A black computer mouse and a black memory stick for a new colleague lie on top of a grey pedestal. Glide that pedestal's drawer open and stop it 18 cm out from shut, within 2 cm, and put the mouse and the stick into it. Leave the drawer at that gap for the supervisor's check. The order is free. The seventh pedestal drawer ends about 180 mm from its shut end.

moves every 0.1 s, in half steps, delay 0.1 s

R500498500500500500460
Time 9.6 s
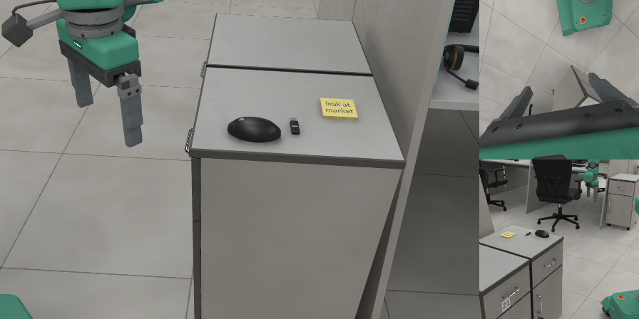C537 R459587385501600500432501574110e427470377

R498504514500502500460
R496516538500504500460
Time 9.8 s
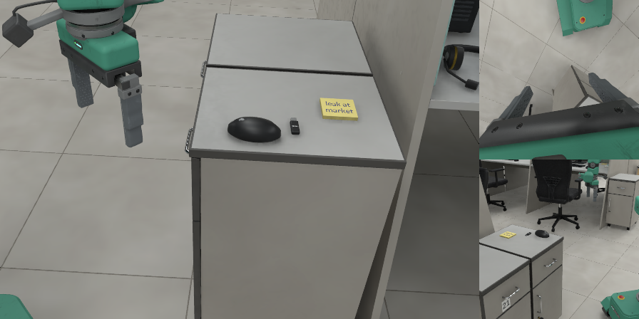C537 R459587385501600500432501574102e427470377

R496530564500516500460
R496540582500530500460
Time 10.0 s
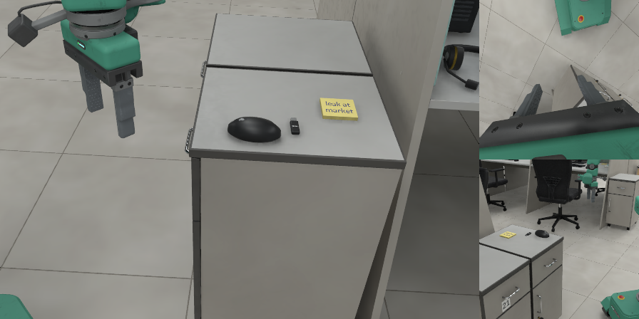C537 R459590390501600500434501575070e428471380

R497544590500542500460
R496544591500552500460
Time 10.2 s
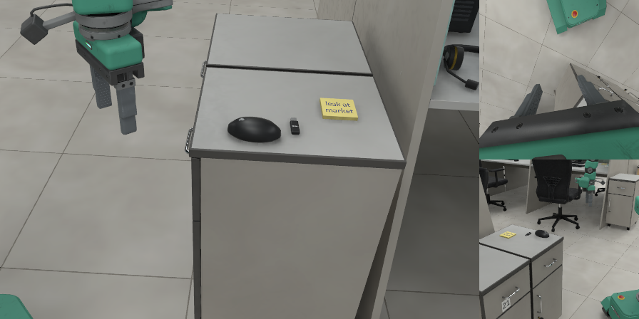C537 R459594400500600500445501583068e431474389

R495544589499558498471
R495542589501560497500
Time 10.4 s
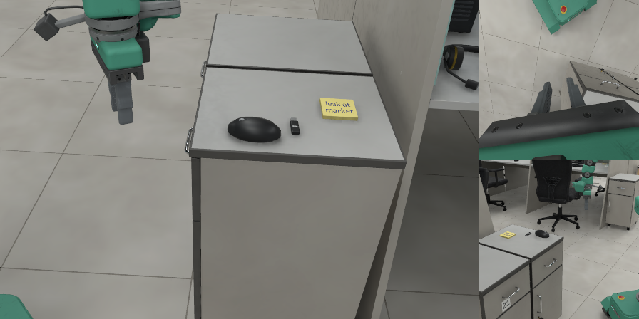C537 R458599409500600499462501593030e433478400

R497544589501560497500
R497542589501560497500
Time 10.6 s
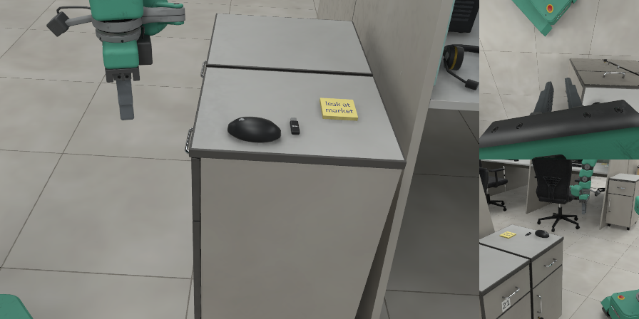C537 R458604419500600499483501599024e433482411

R497542590501560497500
R499542589502560499500
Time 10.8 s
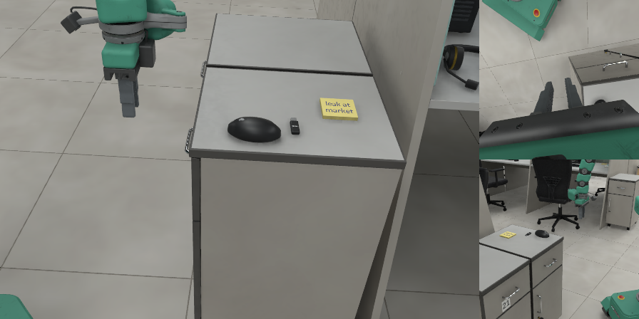C537 R457609429500600498505502600024e433487421

R499544589502560499500
R498542588501560497500
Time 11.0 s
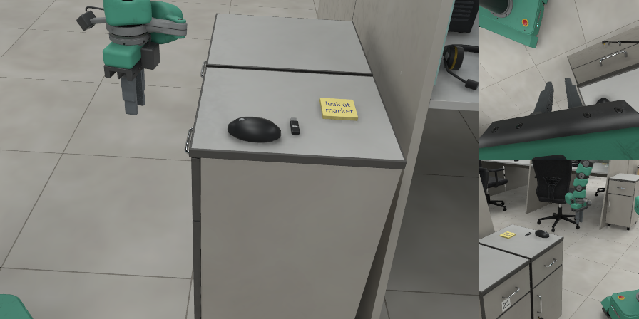C537 R457614438500600498527502596024e433492431

R497542589501560497500
R497542590501560497500
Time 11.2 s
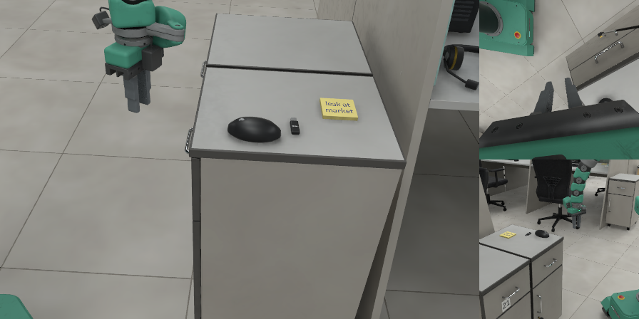C537 R457619448500600498547502588024e431497439

R499542589502560499500
R500544591502560499500
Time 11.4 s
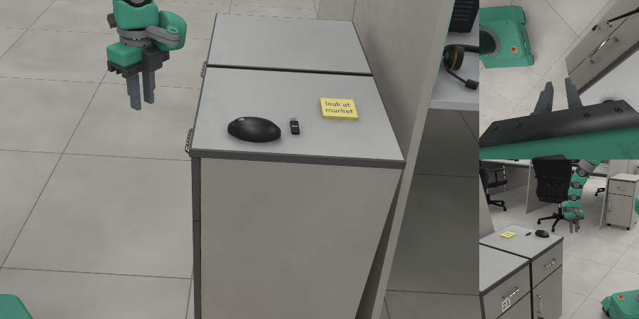C537 R457623457500600498565502576024e429503447

R501544589503560496500
R497546589503560496500
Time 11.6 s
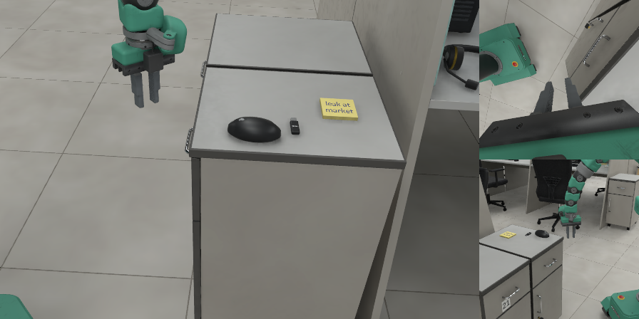C537 R457628467500600498580502560024e428510453

R503542579502554490500
R509538564500546478500
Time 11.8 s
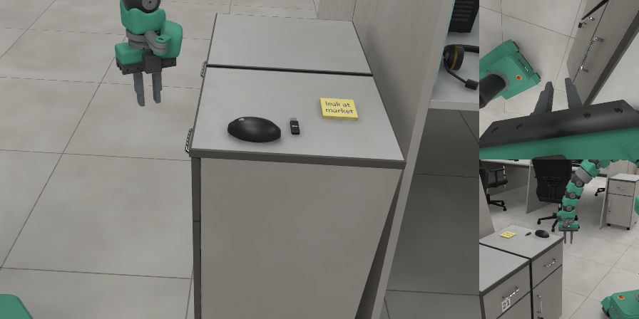C537 R457633476501600498591500541024e427516457

R511534550498540468500
R516532546496536464500
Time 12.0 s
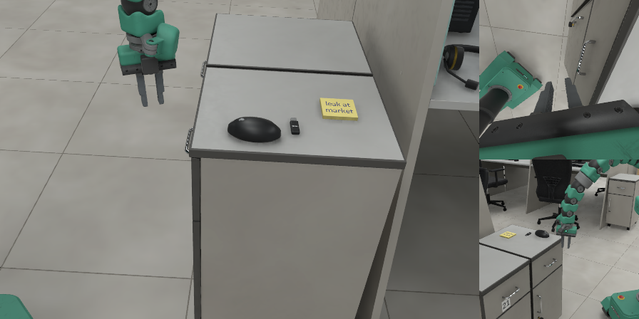C537 R457638482509599495596492527024e425522461

R515532539494532465500
R517532530491528469500e480556541
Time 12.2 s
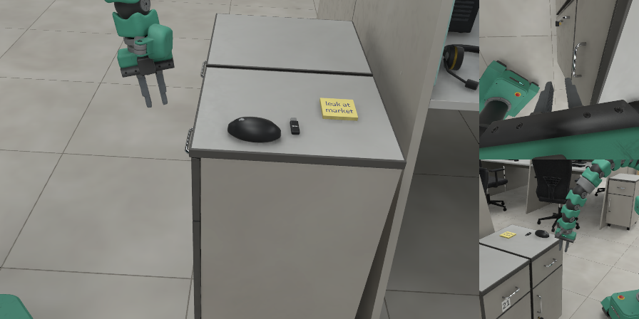C537 R459641486520597491597481515024e421527465

R520524523493520472500e486544545
R512516507497510484500e493524530
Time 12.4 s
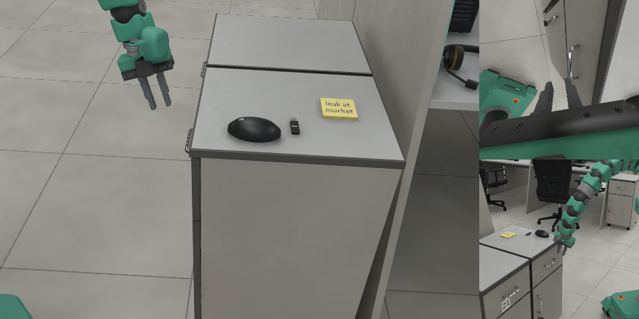C537 R461645490529594485596471506024e419533469

R504500500499504494500e495504512
hold
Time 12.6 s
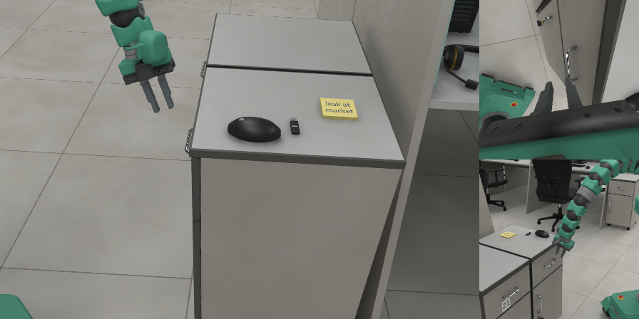C537 R462646490533593484594467504024e418536473

hold
hold
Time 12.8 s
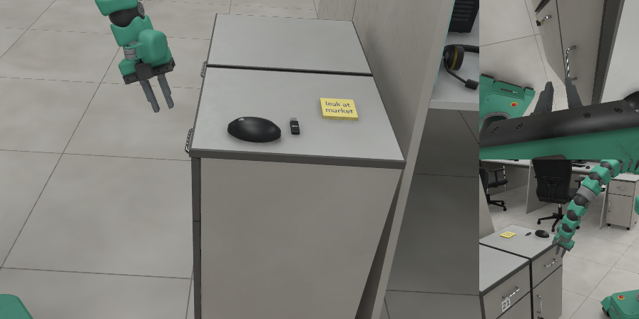C537 R462646490533593483594467504024e418536473

hold
hold
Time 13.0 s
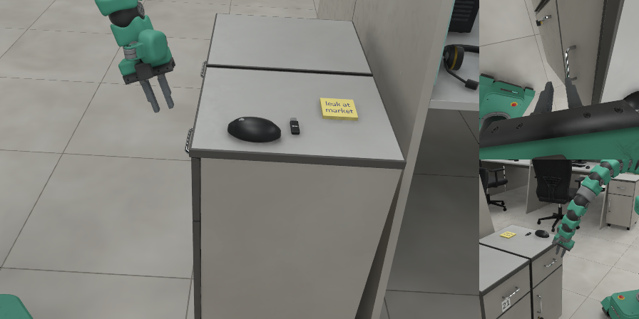C537 R462646490533593483594467504024e418536473

hold
R499496498
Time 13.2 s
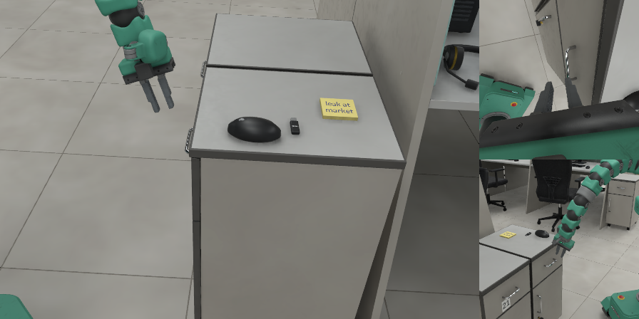C537 R462646490533593483594467504024e418536473

hold
hold
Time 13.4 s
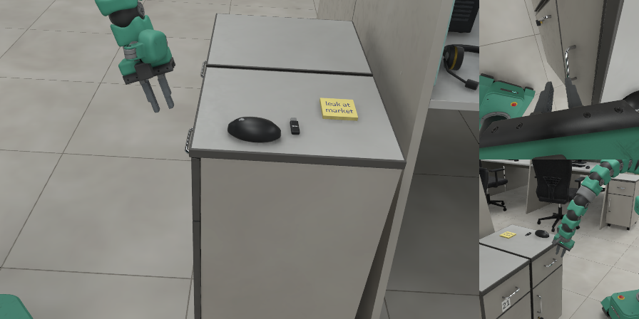C537 R462646490533593483594467503024e418536473

R500496500
R500496500500498500500
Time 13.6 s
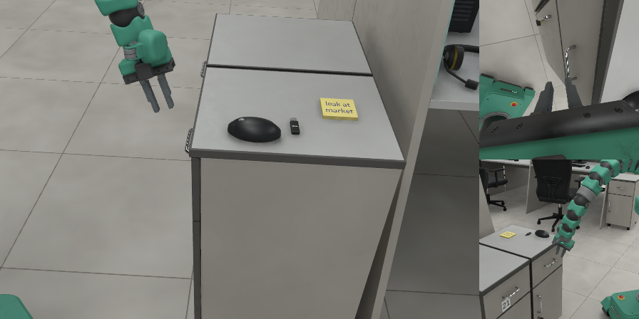C537 R462646490533593483594467504024e418536473

R502496499496490502500
R501498497492478502500
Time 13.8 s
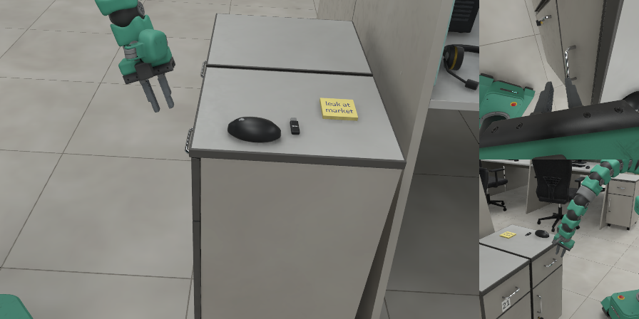C537 R462646490533593483594467505024e418536473

R501500497487462504500
R502502499482448504500
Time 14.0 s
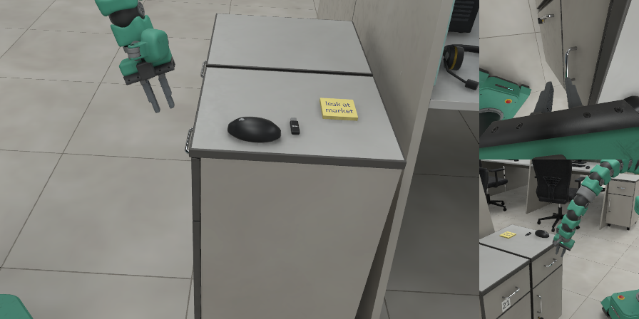C537 R462646490534592483594468516024e418536473

R505502497477436507500
R505504497472428507500
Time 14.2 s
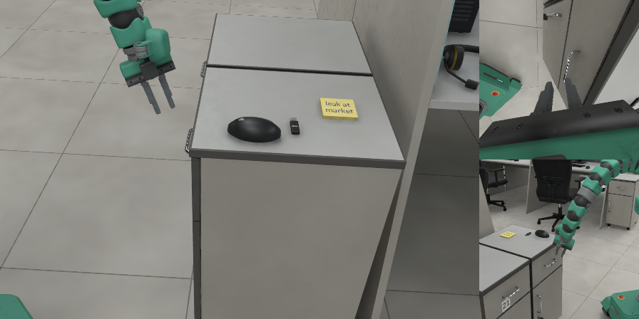C537 R463647490536592484589472537024e418536473

R507504496470424508500
R507506496469424509500
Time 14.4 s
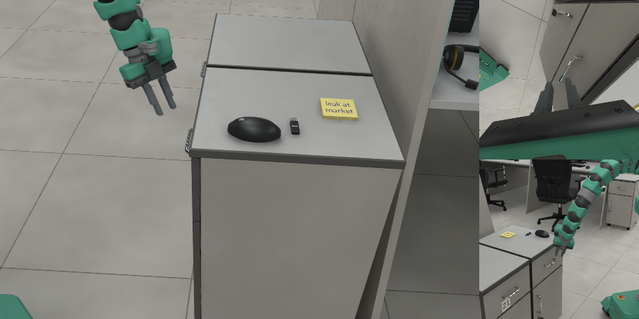C537 R463647489538591484575480563024e418537473

R508506494469424509500
R506508495468424507500
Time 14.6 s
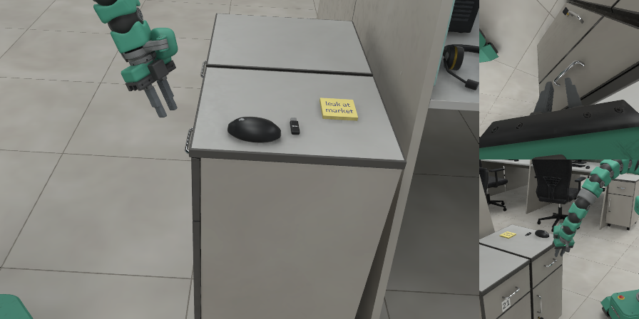C537 R464648489539591484555491583024e418538473

R508510494468426507500
R509512496466426508500
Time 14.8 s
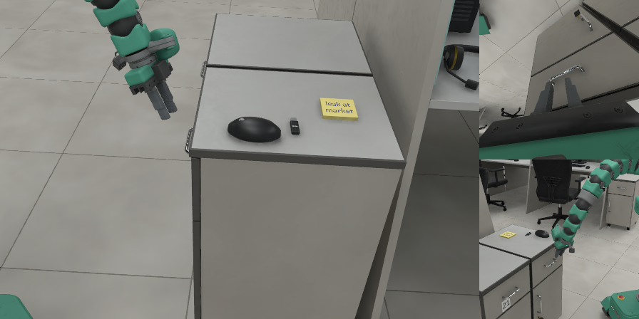C537 R465649488541590484530503595024e417539473

R511512495464426509500
R509510496464426509500
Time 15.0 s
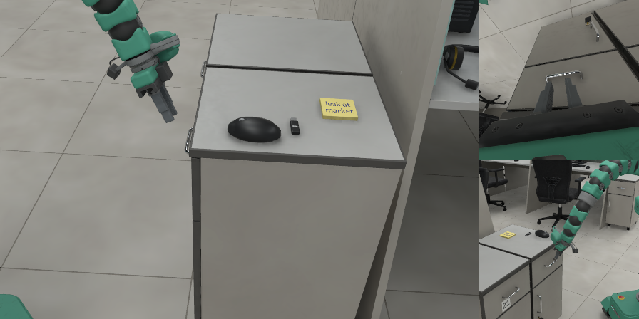C537 R466651488543589484503517599024e418541473

R509510496464426509500
R510510497464426509500
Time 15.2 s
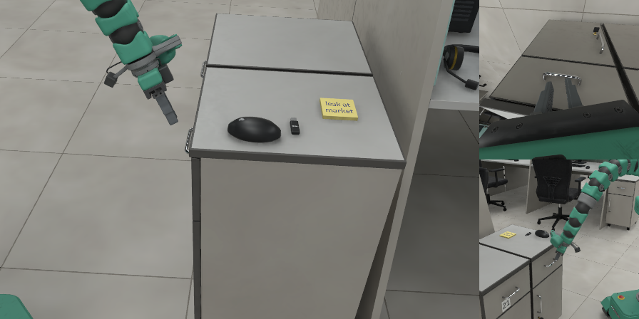C537 R468653487545588483476529593024e418543473

R512512497463426507500
R511510495461428508500
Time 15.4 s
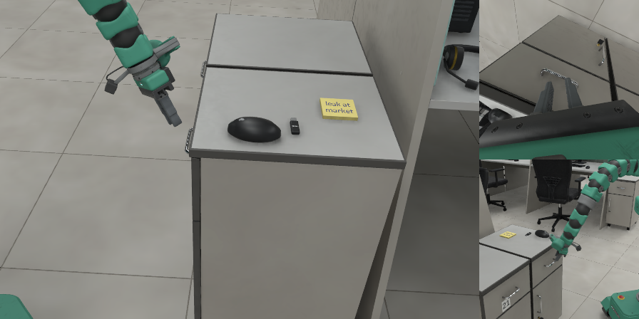C537 R469654487546587484452540578024e419544473

R511510495461428508500
R511512495461430508500
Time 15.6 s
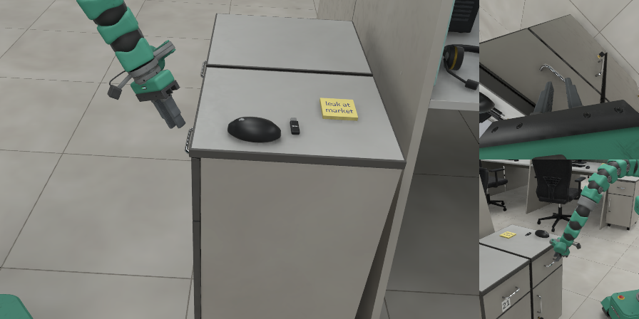C537 R470656486548586484432548556024e419546474

R509512496465440506500
R507512496470452503500
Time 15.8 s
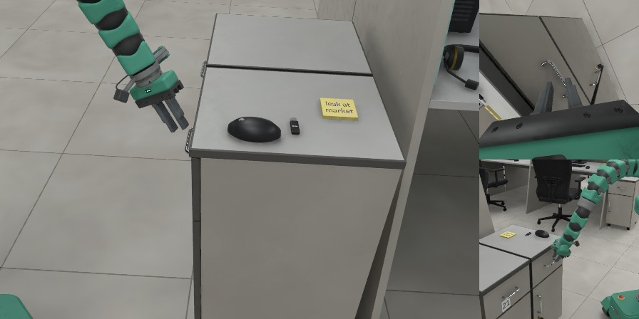C537 R471657486550585484420552530024e420548473

R507510496479466503500
R507510496487478502500
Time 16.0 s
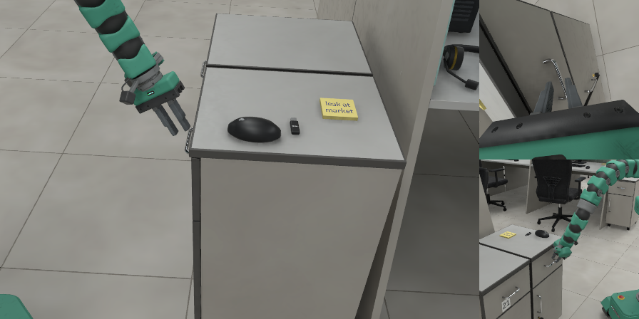C537 R472659486552584484416553511024e420550474

R505506497494490501500
hold
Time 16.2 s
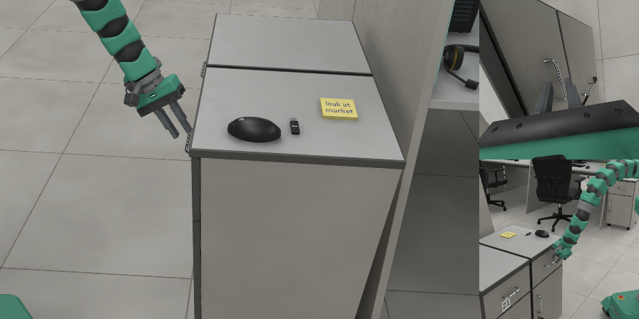C537 R473660485552584484415553503024e421551473

hold
hold
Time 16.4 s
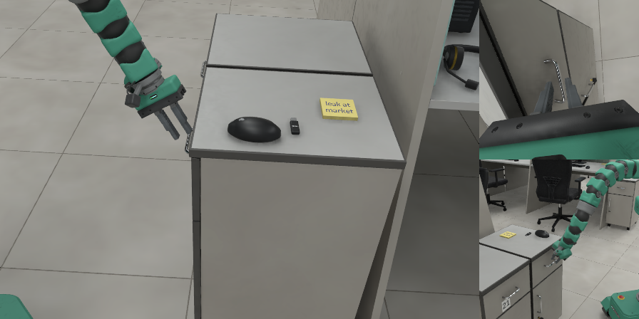C537 R473660485552584484415553503024e421552473

hold
R508512498
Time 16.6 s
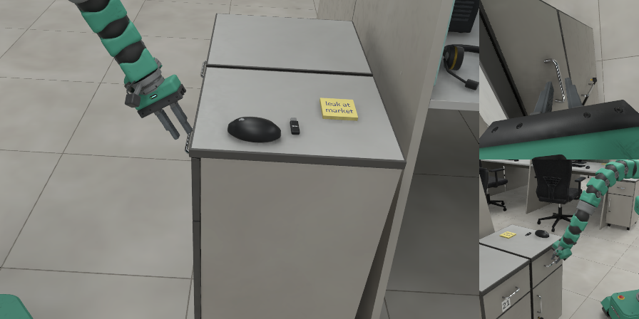C537 R473660485552584484415553503024e421552473

R518530496
R520534495
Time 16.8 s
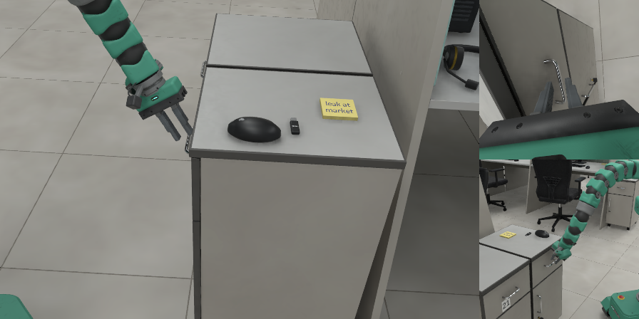C537 R474662485552584484415553503024e422553473

R513526494
R506512495
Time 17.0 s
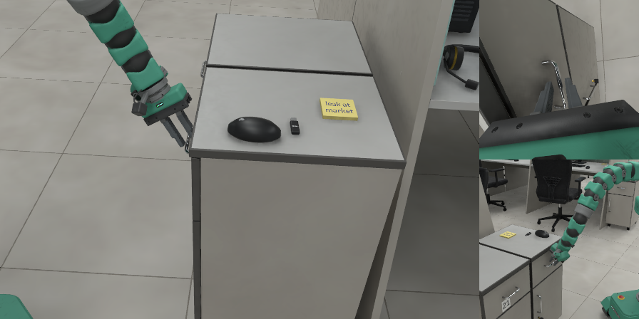C537 R476666485552584484415553503024e424557472

hold
R500496500
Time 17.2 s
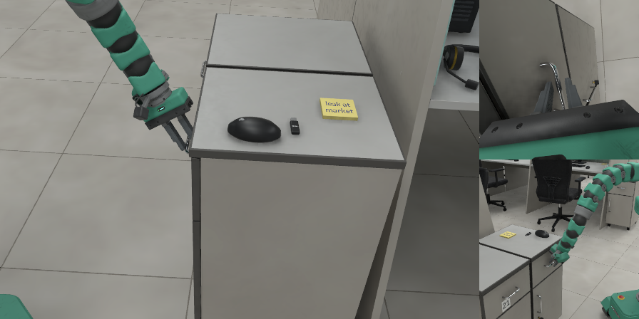C537 R477667484552584484415553503024e425559471

hold
R499496498500500500476
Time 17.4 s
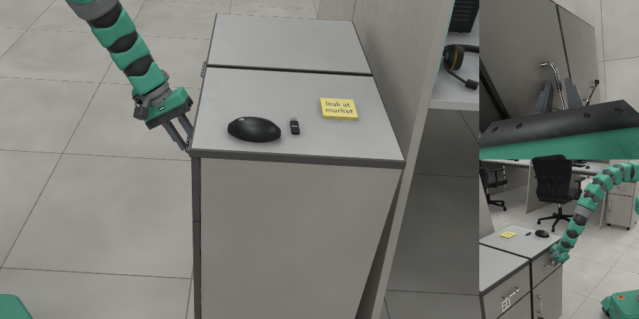C537 R477667484552584484415553503024e425559471

hold
hold
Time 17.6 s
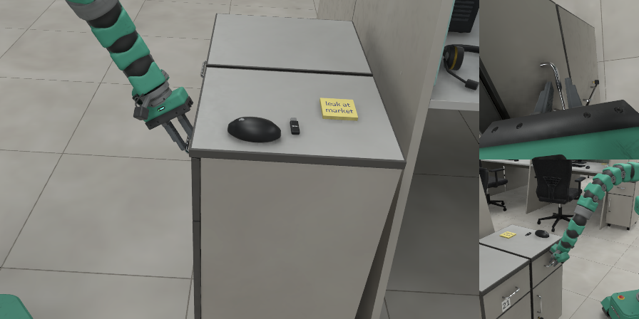C537 R477667484552584484415553503024e425559471

R500498500
hold
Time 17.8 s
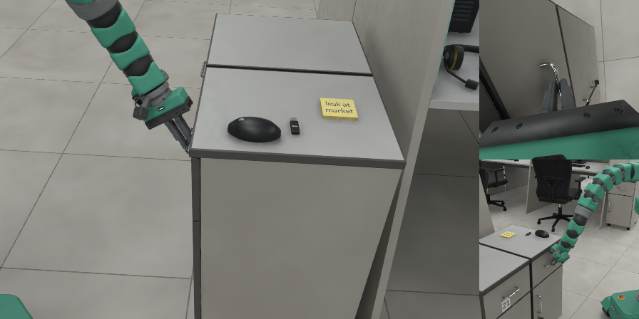C537 R477667484552584484415553503009e425559471

hold
R498498501
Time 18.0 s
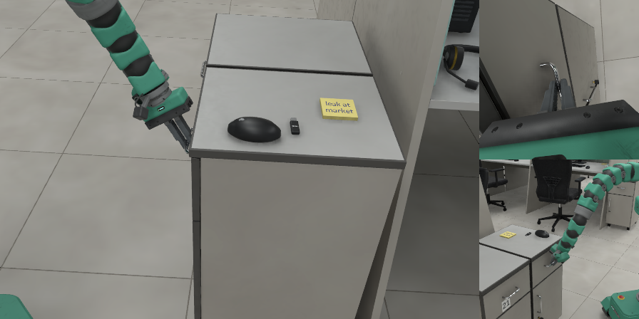C537 R477667484552584484415553503009e425559471

R487498500
R470498502
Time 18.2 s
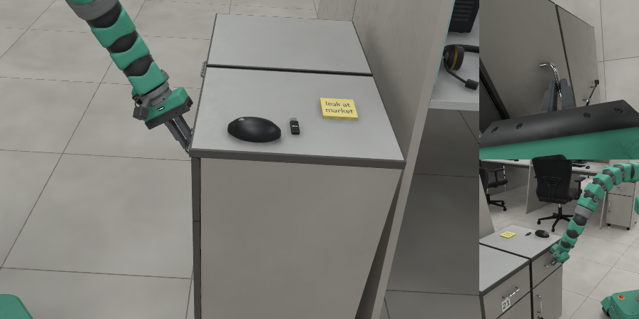C537 R477667484552584484415553504009e425559471

R443496501
R423496502
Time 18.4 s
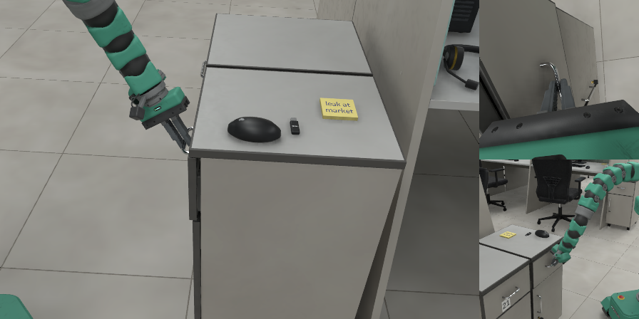C537 R474667484552584484415553504009e424559471

R414496502
R412496503
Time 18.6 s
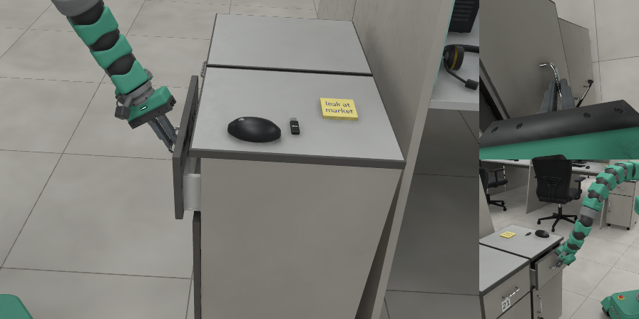C537 R465667485552584484415553504009e418558473

R410496502
R410496502
